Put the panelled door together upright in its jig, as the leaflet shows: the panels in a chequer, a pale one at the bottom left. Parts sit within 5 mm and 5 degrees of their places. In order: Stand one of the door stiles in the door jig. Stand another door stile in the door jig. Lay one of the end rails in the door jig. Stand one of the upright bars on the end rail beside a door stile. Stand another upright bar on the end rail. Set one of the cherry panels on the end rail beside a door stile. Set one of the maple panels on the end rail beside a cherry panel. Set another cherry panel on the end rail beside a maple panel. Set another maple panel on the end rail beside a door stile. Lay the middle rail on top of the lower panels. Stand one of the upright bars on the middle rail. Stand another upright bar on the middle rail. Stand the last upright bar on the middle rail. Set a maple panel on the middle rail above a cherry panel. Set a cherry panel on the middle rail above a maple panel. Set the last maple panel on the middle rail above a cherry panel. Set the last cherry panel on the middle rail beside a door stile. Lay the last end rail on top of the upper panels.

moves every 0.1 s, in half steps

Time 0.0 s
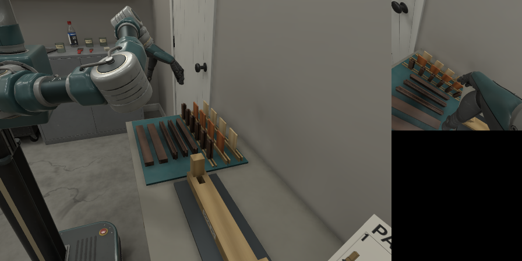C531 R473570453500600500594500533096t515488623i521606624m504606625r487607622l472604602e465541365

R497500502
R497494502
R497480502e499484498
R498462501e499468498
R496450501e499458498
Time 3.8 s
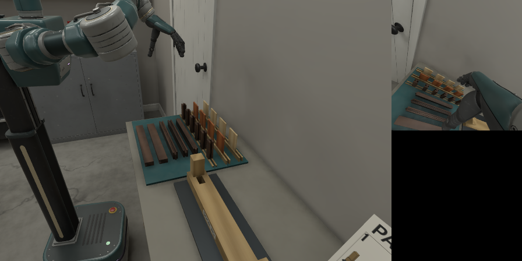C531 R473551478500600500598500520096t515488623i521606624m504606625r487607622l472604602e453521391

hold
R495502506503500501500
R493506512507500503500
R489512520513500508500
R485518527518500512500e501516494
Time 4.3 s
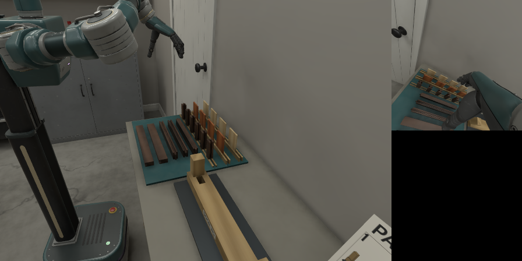C531 R472552480497600504598502520096t515488623i521606624m504606625r487607622l472604602e453523391

R480522535523502516500e501518494
R475524541530502519500e500524493
R469524547534504525500e502534492
R466524553540506531500e500538490
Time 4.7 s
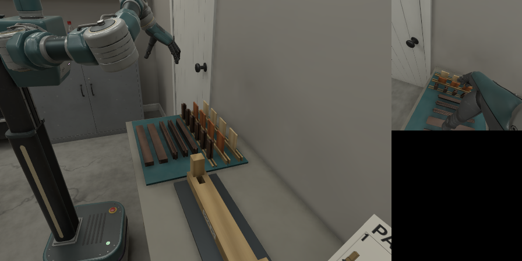C531 R466557489481595526597514520096t515488623i521606624m504606625r487607622l472604602e453527391

R459522557545508537500e499540488
R454518560550510541500e498546489
R450510561553512549500e497552488
R450502561554514555500e494554485
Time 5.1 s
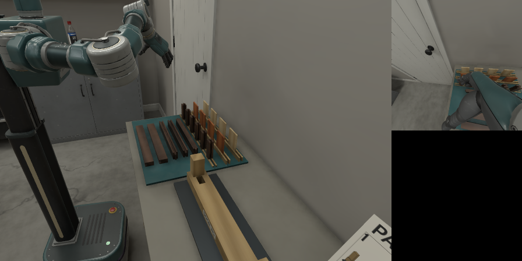C531 R456559502458571557591536521096t515488623i521606624m504606625r487607622l472604602e453536389

R450492558557518563500e492556484
R453482552557520570500e489558483
R458470545557522577500e486562483
R467460537559522583500e483558482
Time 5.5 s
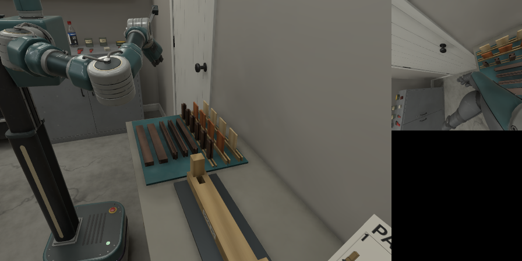C531 R447553513446518582568567530096t515488623i521606624m504606625r487607622l472604602e452547386

R476450529559522590500e480560482
R485440517560520595500e479562483
R495426506562518598500e478564489
R504418495564514601500e477566494
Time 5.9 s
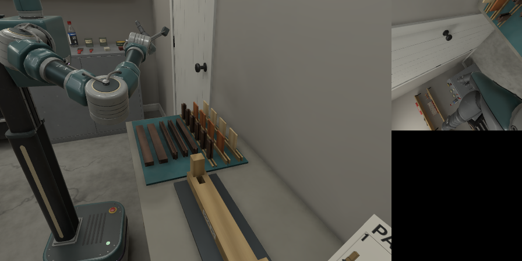C531 R446537516469452582521580555096t515488623i521606624m504606625r487607622l472604602e448558384

R518412480568510604500e476566500
R536418468569510605500
R556434454570510607500
R571454442569510608500e468574507
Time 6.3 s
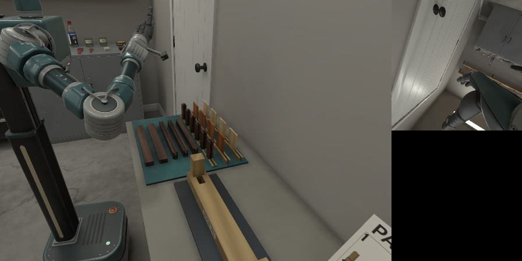C531 R457521507526417550477544586096t515488623i521606624m504606625r487607622l472604602e443570383

R584484431566512607500
R588510423565514606500
R588542420564516604500e460564505
R581570420562518601500e458560507
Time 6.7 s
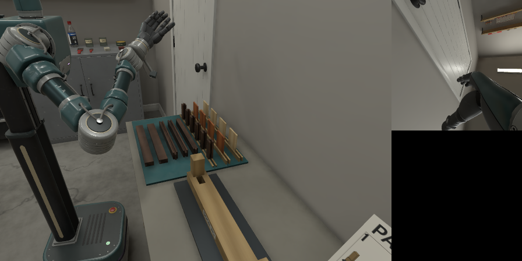C531 R475524492578439517472491596096t515488623i521606624m504606625r487607622l472604602e437582384

R570594421558522599500e459554504
R555614424553524595500e456552503
R537626426550526592500e456546503
R519634432547528587500e456544503
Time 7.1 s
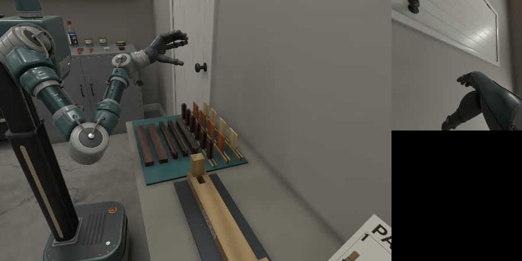C531 R489551473599509489514446583096t515488623i521606624m504606625r487607622l472604602e428592384

R499636438542530583500e456540503
R483636444536530577500e456538503
R468628449531530571500e456534503
R458618453526530567500e459530504
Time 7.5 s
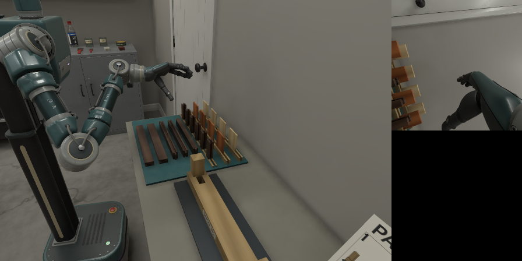C531 R485580461577560479558447562096t515488623i521606624m504606625r487607622l472604602e419600384

R451604461522530560500e463526503
R447592466517528554500e465522502
R445578470514524546500e468520500
R449564474510522539500e472516498
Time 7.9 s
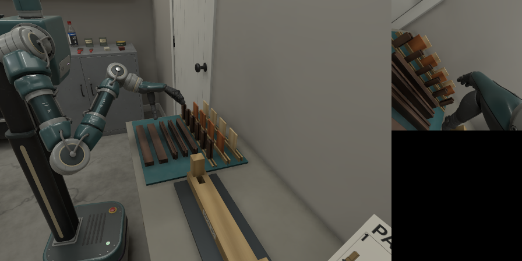C531 R474599454546586477584467544096t515488623i521606624m504606625r487607622l472604602e412604385

R454552478508518533500e477512499
R460540484506514527500e481508501
R468530488504512519500e484508499
R478518493502508513500
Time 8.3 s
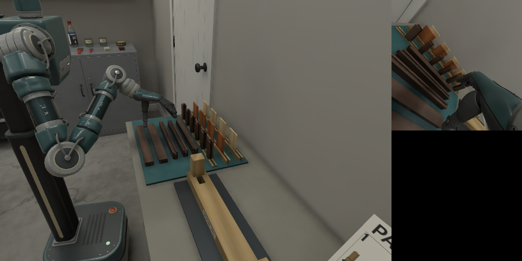C531 R466607451529593477592480534096t515488623i521606624m504606625r487607622l472604602e407607385

R488510496500504507500
hold
hold
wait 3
R495498503
